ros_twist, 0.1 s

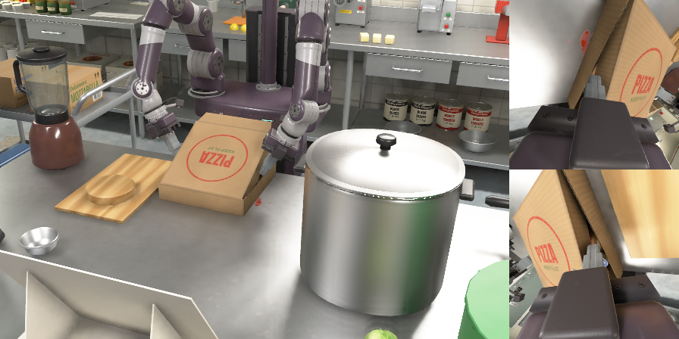R 393 -136 947, 3 50 -87, -28 -83 -48, 0. L 400 145 948, 0 -49 -87, 24 -85 48, 0. Base. Camera 1785 613 1681, -84 -30 -45, -34 94 1

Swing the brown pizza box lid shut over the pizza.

right_twist: {linear: {x: 0.000, y: 0.000, z: 0.000}, angular: {x: 0.00, y: 0.00, z: 0.00}}
right_gripper: {position: 0.000}
left_twist: {linear: {x: -0.001, y: -0.004, z: -0.006}, angular: {x: 0.00, y: 0.00, z: 0.00}}
left_gripper: {position: 0.000}
cmd_vel: {linear: {x: 0.000, y: 0.000}, angular: {z: 0.00}}
